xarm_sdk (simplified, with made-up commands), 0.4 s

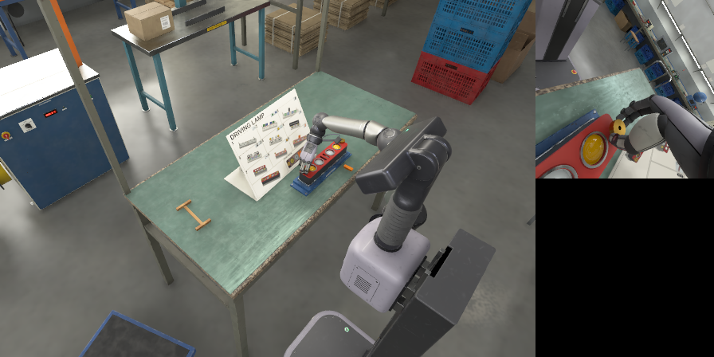R 499 -297 900, 4 3 -100, -21 98 2, 19, tips 12 22 104, 20 54 105, 4 54 105, -9 36 47. Base. Camera -41 548 1915, 45 -51 -74, -74 -67 1
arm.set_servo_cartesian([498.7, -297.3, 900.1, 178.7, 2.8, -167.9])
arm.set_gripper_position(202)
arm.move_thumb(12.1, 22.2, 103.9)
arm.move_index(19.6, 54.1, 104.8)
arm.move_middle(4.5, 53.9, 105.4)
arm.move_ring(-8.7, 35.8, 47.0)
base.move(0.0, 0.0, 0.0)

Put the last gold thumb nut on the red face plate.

arm.set_servo_cartesian([498.9, -297.7, 896.7, 179.0, 2.8, -191.0])
arm.set_gripper_position(44)
arm.move_thumb(12.1, 34.1, 101.0)
arm.move_index(18.7, 48.1, 102.8)
arm.move_middle(5.5, 47.9, 103.4)
arm.move_ring(-8.7, 35.9, 47.0)
base.move(0.2, 0.2, 0.0)
